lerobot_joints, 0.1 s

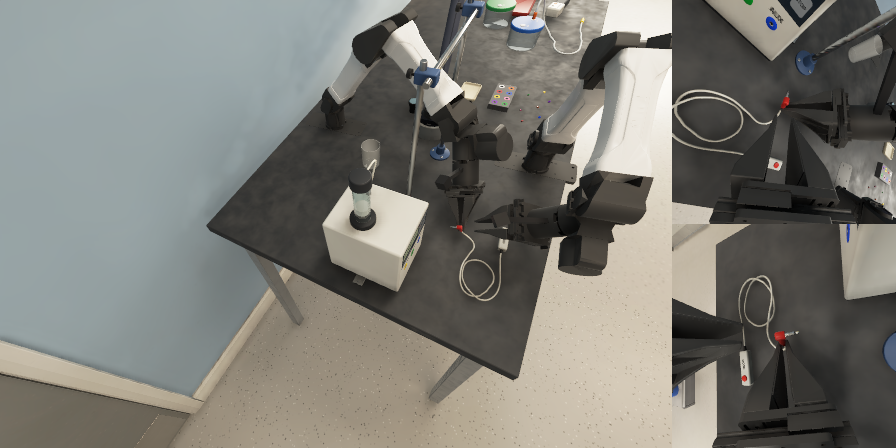R joints 68 38 88 23 115 -117, 363 163 849, 57 28 -77, 6 -95 -30, 6. L joints -7 21 101 75 52 101, 383 198 894, -16 -64 -75, -88 -26 40, 18. Camera 838 143 1479, -49 -32 -81, -42 90 -11
{"right_j1.pos": 68.0, "right_j2.pos": 37.8, "right_j3.pos": 87.8, "right_j4.pos": 22.9, "right_j5.pos": 115.0, "right_j6.pos": -116.8, "right_grip.pos": 8, "left_j1.pos": -6.7, "left_j2.pos": 21.4, "left_j3.pos": 101.2, "left_j4.pos": 74.7, "left_j5.pos": 51.9, "left_j6.pos": 101.0, "left_grip.pos": 24}

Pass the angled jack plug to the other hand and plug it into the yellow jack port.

{"right_j1.pos": 68.0, "right_j2.pos": 37.8, "right_j3.pos": 87.8, "right_j4.pos": 22.9, "right_j5.pos": 115.0, "right_j6.pos": -116.8, "right_grip.pos": 2, "left_j1.pos": -4.1, "left_j2.pos": 22.2, "left_j3.pos": 102.0, "left_j4.pos": 73.1, "left_j5.pos": 51.1, "left_j6.pos": 102.9, "left_grip.pos": 24}
